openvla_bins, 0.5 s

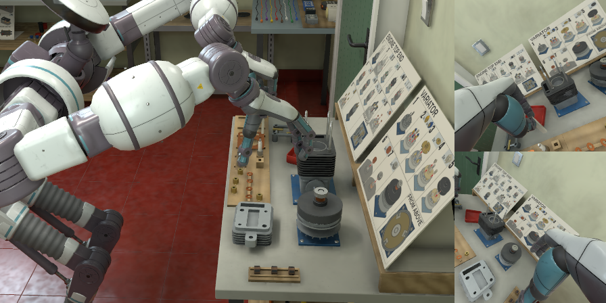R 99 5 1227, 1 87 49, 96 -15 25, 111, tips 21 -8 153, 30 124 155, 6 124 155. L 105 -135 1628, 12 86 49, -99 13 0, 0, tips 21 -46 153, 25 -68 155, 8 -55 79. Base. Camera 896, -1 -87 -49

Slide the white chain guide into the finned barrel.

128 128 128 128 128 128 238 128 128 128 128 128 128 128 128 128 177 90 73 128 128 128 0 128 128 128 128 128 128 128 128 128 128 128 128
